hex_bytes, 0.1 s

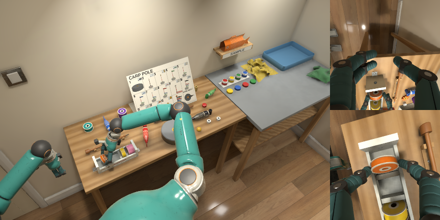R -304 1086 679, -36 92 -15, -32 3 95, 61, tips 0 -34 146, 12 32 149, -12 57 147. L -498 1029 586, -6 98 21, -48 -21 85, 31, tips 0 25 145, 12 -23 146, -12 -23 147. Base. Camera 1151, 0 73 68, 100 0 0

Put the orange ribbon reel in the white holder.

7ED8078007FC86A7FCA20800800800800800800800800800800800800800800800C18800800800800800800800800800800800800
